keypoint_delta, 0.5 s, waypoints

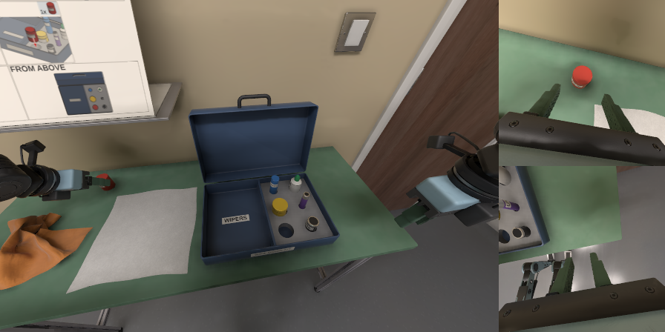R 328 310 167, -2 100 8, 98 1 18, 29. L -481 391 325, -7 80 59, 99 -2 14, 73. Base. Head 0 44. Camera 458, 0 69 72, 100 0 0

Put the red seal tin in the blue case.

R500500500 L494505510500500500500500498 B500500500
